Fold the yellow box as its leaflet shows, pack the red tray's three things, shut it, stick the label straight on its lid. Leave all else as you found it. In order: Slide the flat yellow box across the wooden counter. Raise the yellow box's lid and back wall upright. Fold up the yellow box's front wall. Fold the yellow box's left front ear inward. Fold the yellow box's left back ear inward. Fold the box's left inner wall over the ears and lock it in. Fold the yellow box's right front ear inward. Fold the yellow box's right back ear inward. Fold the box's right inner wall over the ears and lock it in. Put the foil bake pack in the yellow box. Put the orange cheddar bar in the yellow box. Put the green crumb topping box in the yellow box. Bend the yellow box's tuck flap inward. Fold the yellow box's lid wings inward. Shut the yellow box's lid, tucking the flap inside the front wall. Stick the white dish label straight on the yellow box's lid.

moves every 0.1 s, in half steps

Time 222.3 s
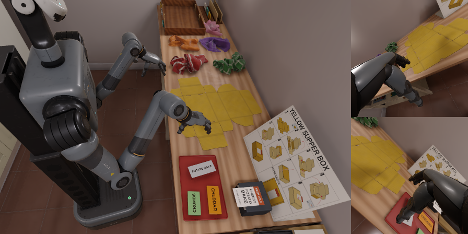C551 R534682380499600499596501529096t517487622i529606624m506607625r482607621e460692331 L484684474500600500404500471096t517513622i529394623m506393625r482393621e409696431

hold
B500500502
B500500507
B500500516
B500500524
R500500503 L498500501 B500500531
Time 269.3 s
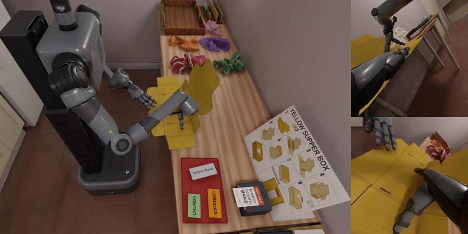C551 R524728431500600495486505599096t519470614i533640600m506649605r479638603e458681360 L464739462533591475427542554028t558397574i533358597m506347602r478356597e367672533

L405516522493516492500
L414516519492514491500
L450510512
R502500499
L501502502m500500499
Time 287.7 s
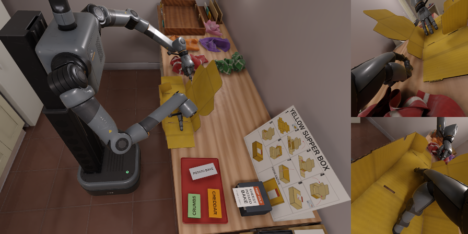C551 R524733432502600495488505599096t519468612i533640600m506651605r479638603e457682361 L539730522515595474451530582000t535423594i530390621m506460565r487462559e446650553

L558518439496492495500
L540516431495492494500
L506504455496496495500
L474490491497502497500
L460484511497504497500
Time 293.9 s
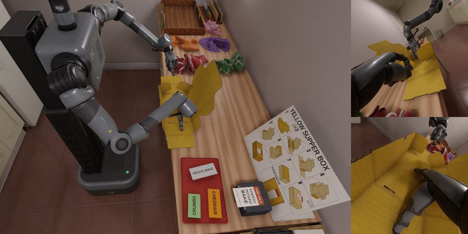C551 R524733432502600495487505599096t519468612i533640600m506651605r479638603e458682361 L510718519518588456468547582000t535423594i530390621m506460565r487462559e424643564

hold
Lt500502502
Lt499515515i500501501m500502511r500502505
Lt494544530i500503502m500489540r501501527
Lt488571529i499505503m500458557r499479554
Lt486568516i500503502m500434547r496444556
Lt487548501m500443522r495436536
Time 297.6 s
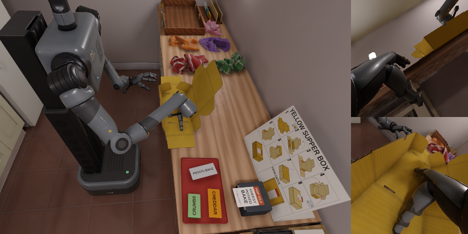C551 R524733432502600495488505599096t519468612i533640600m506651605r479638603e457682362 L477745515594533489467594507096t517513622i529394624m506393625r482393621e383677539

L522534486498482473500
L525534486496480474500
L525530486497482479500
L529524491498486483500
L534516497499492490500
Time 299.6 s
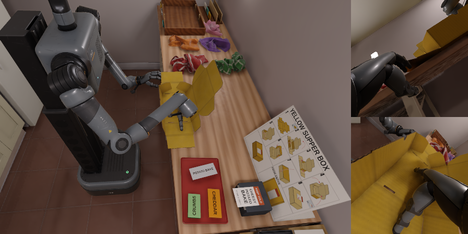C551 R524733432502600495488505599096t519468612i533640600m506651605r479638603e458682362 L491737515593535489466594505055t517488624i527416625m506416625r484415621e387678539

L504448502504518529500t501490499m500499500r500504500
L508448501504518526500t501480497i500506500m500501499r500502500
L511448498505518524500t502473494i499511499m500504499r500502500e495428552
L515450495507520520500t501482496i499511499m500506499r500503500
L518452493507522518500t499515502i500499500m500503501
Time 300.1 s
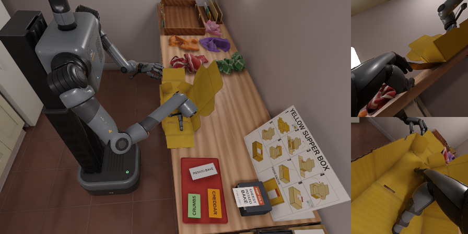C551 R524733432502600495489505599096t520468612i533640600m506651605r479638603e457682362 L492723513580555476448583518022t518463619i526427624m506422624r484419621e383658554

L521454490509522516500r500502500
L522456486510522515500m500499501
L522458483510522512500m500499500
L524460479510522512500i500498500
L524464476511520509500i500498500
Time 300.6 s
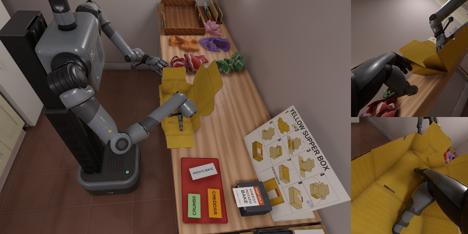C551 R524733432502600495489505599096t520468612i533640600m506651605r479638603e457682362 L497712508566567467444574538048t517485623i526421625m506421625r485421621e389644562

L526466475511520506500
L529470472511522504500
L532474470511522504500
L534478466511520504500
L531484463511522501500
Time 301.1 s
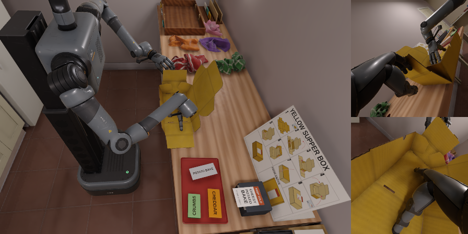C551 R524733432502600495488505599096t520468612i533640600m506651605r479638603e457682362 L503705500557573462451567556048t517485623i526421625m506421625r485421621e399638566

L531490463513522499500
L531494463511522498500
L531498463510524499500
L533504461511524498500i500499501
L534510463510524496500
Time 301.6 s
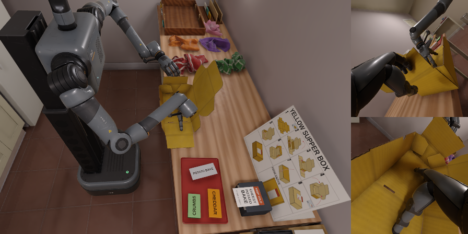C551 R524733432502600495488505599096t520468612i533640600m506651605r479638603e457682362 L511705489550576458467561572048t517485623i526422625m506421625r485421621e414637566

L532516464509524495500
L533522471508528493500
L531526478506528495500i500497500
L521520487503518497500
L510512494
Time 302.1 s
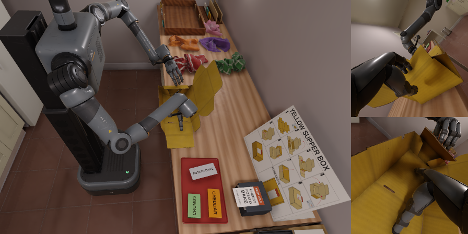C551 R524733432502600495488505599096t520468612i533640600m506651605r479638603e457682361 L516709484544576452486559580049t517485623i527420625m506421625r485421621e430639563

hold
hold
R497476497500500503500t497521510i498487511m500481513r503475516 L504504499
R496432498500504503500t497527511i495459524m500448520r504461518 Li500500499
R497408505501514502500t497526508i495457522m500450515r504462514 Li500502499
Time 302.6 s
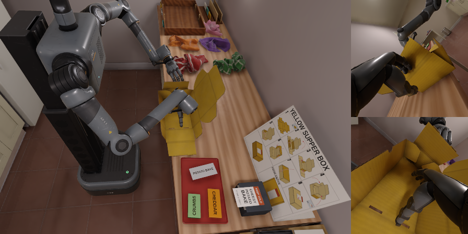C551 R524723432501600495491505599096t517488622i530616618m506617623r482609619e458681360 L517710483544576452485559580049t517485623i527420625m506421625r485421621e431639563

R492406512503524500500t499516503i496463512e497500497 Li500502499
R490410519503532500500t500511501i498479503m500488500r501487501e493506504 Li500501500
R490416522503536500500i499486501m500491500r501487500 L498498501
R491418521503536500500t500506499i499494500m500488500r501487500
R493418522504538499500t500508499i500495500m500488500r501490500 Li500499501
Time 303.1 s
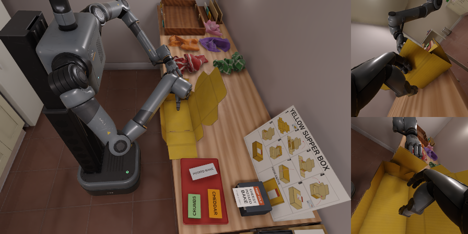C551 R521699438500600497523503597065t517504624i527584625m506588625r484584621e457682360 L517709484544576452485559580048t517485623i526422624m506421625r485421621e431639563

R493418522504538499500t500510500i500496500m500494500
R493420522503538500500t500503500m500495500r500497500
R503424524503538500500t500504500
R515426529503538500500t500504500i500497500m500498500
R528430532501538502500t500515498i499491499m500496499
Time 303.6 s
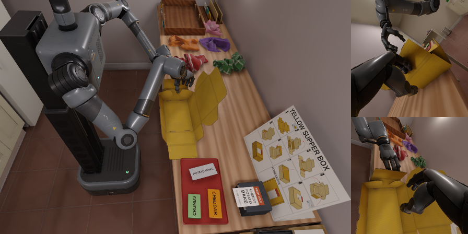C551 R523678445500600500557500582051t517513624i526579625m506581625r484580621e462680367 L517709484544576452485559580048t517485623i526421625m506421625r485421621e431639563

R539434535501538502500t499500500i500499500m500499500
R544436536500538500500t500498500i500502500
R544434536500538500500
R544434536500538500500t500498500
R546438534500538500500i500501500 Li500499499
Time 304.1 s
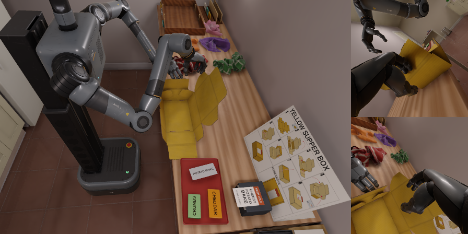C551 R535660454499600500582501557049t517514624i526579625m506580625r484580621e477670381 L517709484544576452485559580048t517485623i526421625m506421625r485421621e431639563

R553450534500538497500
R563468533499536498500e539442535
R577490534500538500500e538438528
R588508532500538500500e534434524
R593518531500538500500e531430526
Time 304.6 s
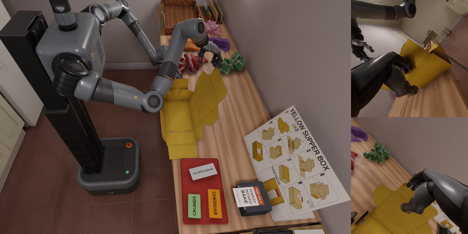C551 R556655463498600499597502523050t517514624i527580625m506580625r484580621e488653392 L517709484544576452485559580048t517485623i526421624m506421625r485421621e430639563

R589518526502536499500e524432534
R556512515502522499500e511460525 Li500499501
R520506504 L499500498
hold
hold
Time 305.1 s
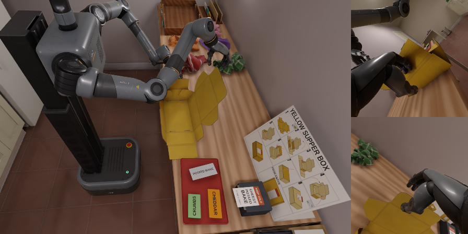C551 R566657466498600500599502510050t517514624i527580625m506580625r484580621e491643397 L517709484544576452485559580048t517485623i526421625m506421625r485421621e431639563

hold
hold
R501502502
R501502502
L500500500
R500500500
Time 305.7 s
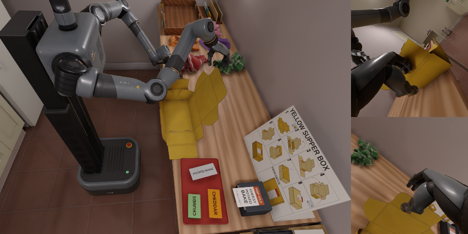C551 R566658466499600500599501510050t517514624i527580625m506580625r484580621e491644397 L517709484544576452485559580048t517485623i526421625m506421625r485421621e431639563

Li500500499
hold
R483498483500492500500t500494500i501506500m500505500r500505500
R452494454500478500500t500489500i501511500m500511500r499511500
R431494430502468499500t500484500i501516500m500516500r499515500
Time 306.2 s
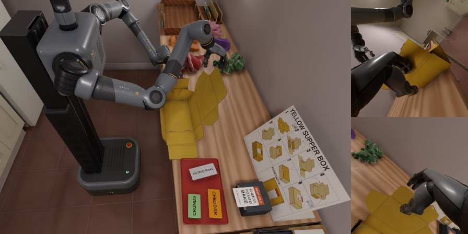C551 R561657462499600500598501518059t517509624i527585625m506585625r484585621e490648391 L517710484544576452485559579048t517485623i526421624m506421625r485421621e431639563

R425492420502464499500t501486501i502516500m500518500r498517500 L499498496i500500501
R425494422500464500500t500484499i502515499m500517500r499514500
R427498428498464501500t500489498r499509500 Li500499501
R432508437498464501500t500493498i501505499r499506500
R443522446498462501500r500504500
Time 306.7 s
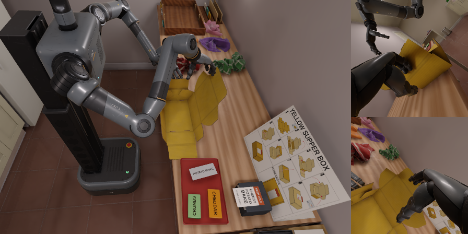C551 R539658442501600500585499552096t517488622i529606624m506607625r482605621e481661368 L517709484544576452485559580048t517485623i526421625m506421625r485421621e431639563

R455538454498462501500
R464550462500462500500
R468560467500464500500
R471562470498464501500
R471560470498464501500 Li500499499
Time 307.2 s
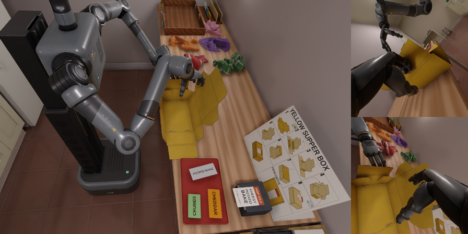C551 R530672432501600500562500579096t517487622i529605624m506607625r482607621e469670355 L517709484544576452485559580048t517485623i526421625m506421625r485421621e431639563

R471560470501464502500
R475564468498464501500
R481568469498464501500
R491576468498462501500 L500500500
R501584467496464501500
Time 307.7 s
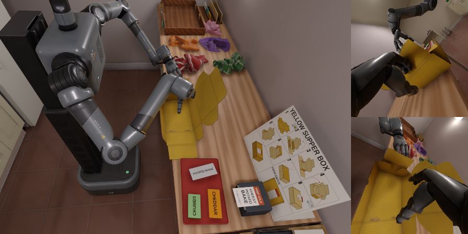C551 R525691424500600499530501595096t517487622i529605624m506607625r482607621e458673346 L517709484544576452485559580048t517485623i526421624m506421625r485421621e431639563

R508588469496464501500 Li500499501
R509592468496464501500
R511592467494464500500
R509592468494462500500
R509568477497472500500
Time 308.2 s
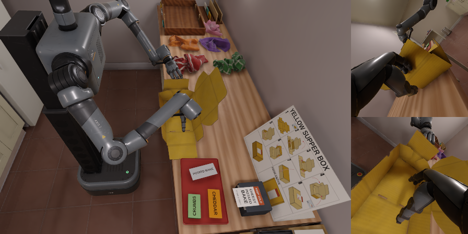C551 R527716415500600495497505600096t517487622i529605624m506607625r482607621e457673346 L517709484544576452485559580048t517485623i526421625m506421625r485421621e431639563

R504532489500486500500
R500506497
R499498498499500498500
hold
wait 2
Li500499499
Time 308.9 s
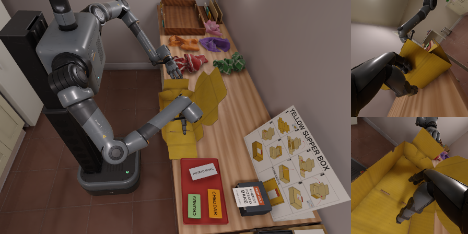C551 R527718414500600495494505600096t517487622i529605624m506607625r482607621e458673346 L517709484544576452485559580048t517485623i526421625m506421625r485421621e431639563

R500498500
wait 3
Rt501488495i501506497m500513496r499512495
Rt502483492i501505498 Li500500501
Rt502484492i501505498m500513496r499512495
Ri501505498m500513495r499512494
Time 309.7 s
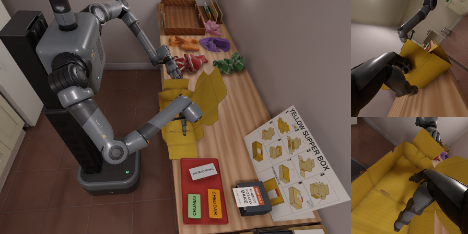C551 R527718414500600495494505600096t519473616i529607623m506619621r481619616e458673346 L517709484544576452485559580048t517485623i526421625m506421625r485421621e431639563

Ri501505498m500512495r499512493
Ri501505498m500512494r499511493
Ri501505498m500511494r499511492
Ri501505497m500508495r499508493
Ri501505497m500506496
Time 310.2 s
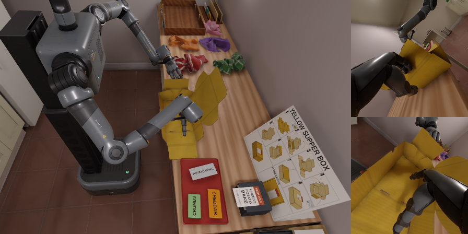C551 R527718414500600495494505600096t519470613i530614620m506637613r479636606e458673346 L517709484544576452485559580048t517485623i526421625m506421625r485421621e431639563

Ri501505497m500505498
Ri501508495m500504498
Ri501508495m500503499
R499504498i501508494m500504497
R499528498i501508494
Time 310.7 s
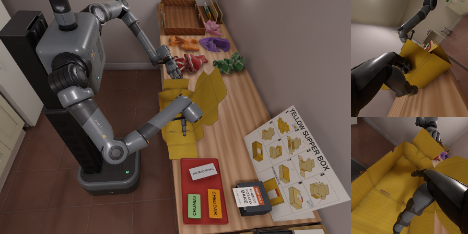C551 R527718414500600495494505600096t519470613i531624614m506643610r479638603e457673346 L517709484544576452485559580048t517485623i526421625m506421625r485421621e431639563

R500552500i501508494m500504497
R500558500i501509492m500503498
R500550500i501507493m500503498 Li500499499
R498538501
R500526500i500503498
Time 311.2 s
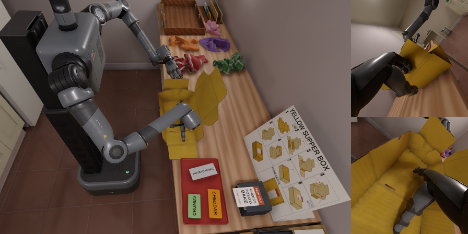C551 R527730414500600495494505600096t519470613i532636604m506649606r479638603e456676348 L517709484544576452485559580048t517485623i526421624m506421625r485421621e431639563

R500522500 Li500499500
R500522500
R499520498
Ri500501499m500498502
Rm500497503 Li500499501
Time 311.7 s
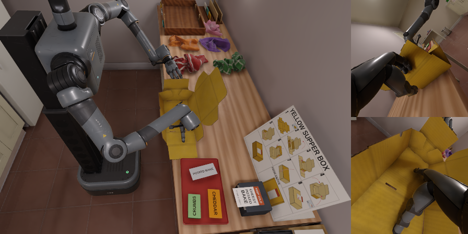C551 R527733414501600495494505600096t519468612i533638602m506650604r479638603e456676349 L516709484544576452485559580048t517485623i526421624m506421625r485421621e431639563

hold
R499520496m500496504 L503500500
L503490503
L505478506498500501500
L507472508497500500500
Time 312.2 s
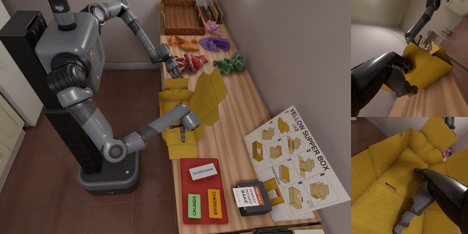C551 R527733414502600495494505600096t519467612i533639601m506650605r479638603e456676349 L516706485544575452485559579048t517485623i527420625m506421625r485421621e430637564

R499520498 L504474507497500500500i500501500
R498520504 L504484502
R498520513 L507494496
R499520517 L507498496
R497520518 L506500495
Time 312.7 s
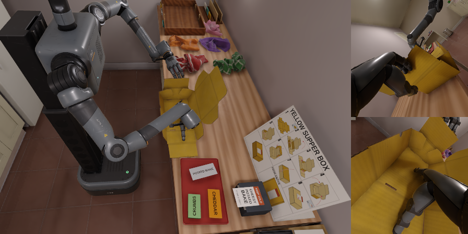C551 R527733417502600495494505600096t519467611i533639601m506649605r479638603e457677350 L517702485545575451486560579048t517485623i526422625m506421625r485421621e429635564

R494518518 L506500495498502501500i500499499
R494518518 L506500495
R497520518 L506502495i500498500
R496520517 L505504493
R496518517 L506506495
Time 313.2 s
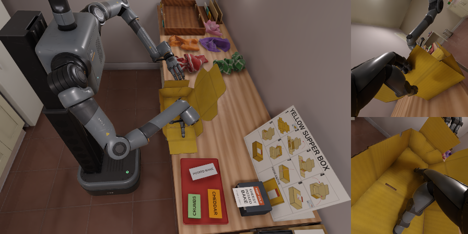C551 R527733422502600495494505600096t518467611i533639601m506649605r479638603e458677353 L517702483544575450486561578048t517485623i526422625m506421625r485421621e431636564

R497518518 L506508495i500498500
R497520518498502504500 L507510496
R497520518 L507514499
R494518518 L506518500
R494518518 L505520503
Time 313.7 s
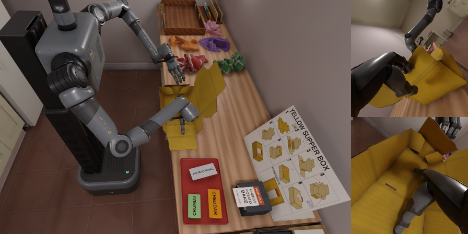C551 R527733427501600495495505600096t518467611i533639601m506649605r479638603e459678356 L518705483544575450486561578049t517485623i527419624m506421625r485421621e432638563

R496520520 L508522509
R497520518 L509524511i500501500
R496518511 L508518506i500502500
Li500503500
Li500504500
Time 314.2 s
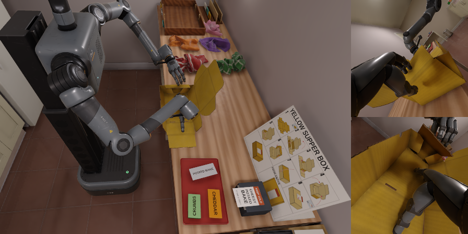C551 R527733430501600496495504600096t518467611i533639601m506649605r479638603e460678358 L519708484544574450486561578050t517485623i527418624m506421625r485421621e433640562

L503504500503500500500i500505500
hold
R497520497 L504506499503500500500i499506500
L505512496513502499500
L505518493524502500500
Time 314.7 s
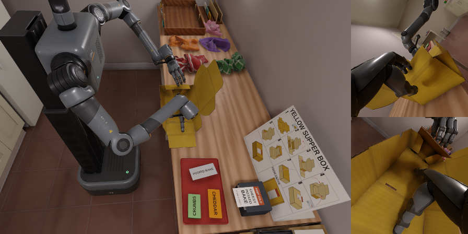C551 R527733430501600495495505600096t518467611i533639601m506649605r479638603e460678358 L519709484544577454488556582049t517485623i527418625m506421625r485421621e433640562

L505522490531502502500i499507500
L505522493531502502500
L505522496523500502500i499508500
hold
Li499510500
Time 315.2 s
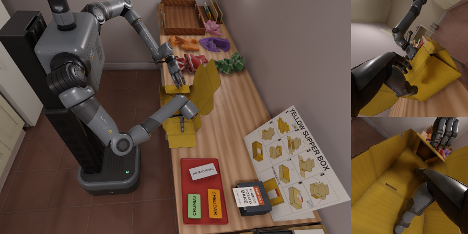C551 R526733430501600495495505600096t518467611i533639601m506649605r479638603e460678358 L519710482544583465489544589050t517485623i527418625m506421625r485421621e436635562

Li499510500
R499512498t499522512i499488511m500478515r503475515 Li499511500
R499476498498500501500t499528512i495459523m500449519r504461518 Li499512499
R498434501500504503500t499530511i495458522m500447519r504461515
R500412506500514503500i497468512 Li499513499
R496404517501522502500t500513501i498482502m500486501r501486501 Li499513499
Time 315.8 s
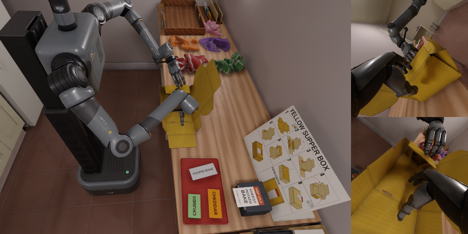C551 R526721431500600496500504600086t517495623i528598625m506598625r483597621e460677355 L520710482544583464490544589050t517485623i527418625m506421625r485421621e436635562

R493408525503528500500i499487500m500490500r501488500 Li499514499
R491412529503534500500i499488500m500488500r501489500 Li499514498
R492412531503536500500t500501499i499494500m500488500r501490500 L501522507
R492412531503536500500t500501498i499495500m500495500r500495500e506504516 Li499515498
R495414531503536500500t500507499i500497500m500495500r500496500
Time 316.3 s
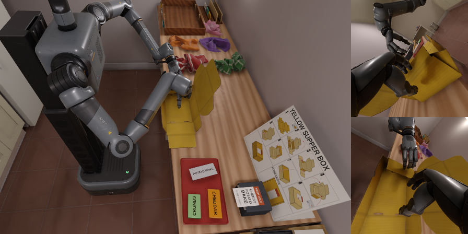C551 R523695438500600498531502595063t517503624i527583625m506583625r484582621e461677356 L520710482544583464490544589049t517485623i527418625m506421625r485421621e436635562

R498418531503538500500t500504500i500497500m500498500 Li499516498
R512424532503536500500t500516499i499490499m500493499
R524428534503536500500t500503500i500499500m500499500 Li498517498
R536434535501536502500t500505500i500498500m500498500
R543438537500538500500t500498500i500505500m500502500
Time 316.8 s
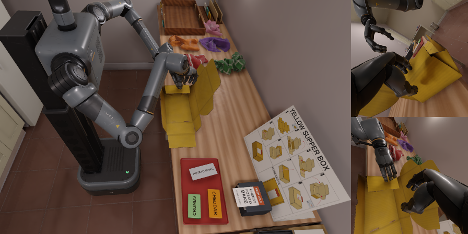C551 R527674447500600500562500579048t517514623i526577624m506579625r484580621e470673365 L520710482544583464489544589049t517485623i527419625m506421625r485421621e436636562

R546442537500536500500i500503500m500501500 L501520507i498517498
R546440537500536500500
R547440536500536500500
R547444536500536500500
R551456535500536500500 L501522507
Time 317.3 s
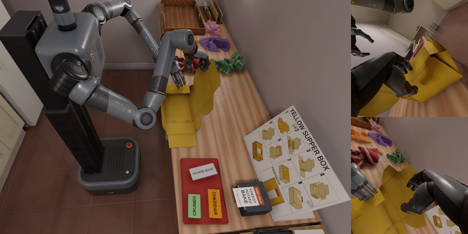C551 R539657456500600500585500553050t517513623i527580624m506580624r484580621e483662380 L520709482544583465489544589048t517485623i526421625m506421625r485421621e436635562

R560470533502536499500
R569492530500536497500
R574506531500536497500
R577514531500536497500e519452537
R573514526500534497500e521442524
